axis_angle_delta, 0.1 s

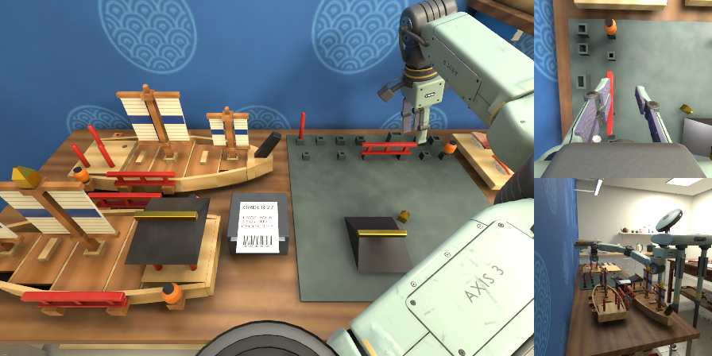R 752 -362 126, 0 -32 -95, -100 -2 1, 40. Base. Head 0 46. Camera 236 0 490, 70 0 -72, 0 -100 0

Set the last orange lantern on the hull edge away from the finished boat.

position: 1.7 -5.9 -1.0; rotation: -0.99 -0.08 -0.15 6.6
